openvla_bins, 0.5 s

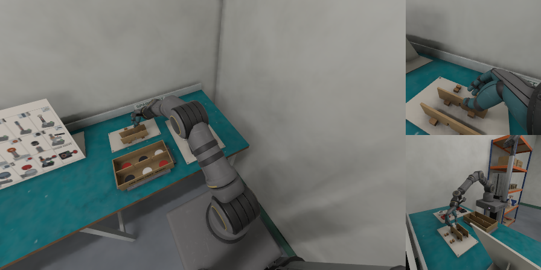R -359 -59 816, -52 71 47, -47 -70 54, 16, tips 13 25 104, 18 54 106, 3 54 105. Base. Camera 1484, 0 -61 -79

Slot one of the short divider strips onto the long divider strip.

128 137 140 128 128 128 53 128 128 128 128 128 128 128 128 128 128 128 128
